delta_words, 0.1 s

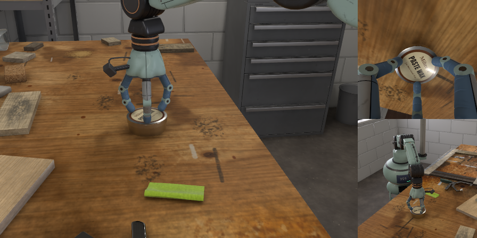R -72 352 784, -1 100 1, -11 -1 99, 65, tips 0 -41 146, 35 20 146, -35 20 146. Camera 401, 1 43 90, 100 -1 0

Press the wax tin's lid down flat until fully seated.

R down 18 tipaway 0 open 2t500500500i501501500m499501501
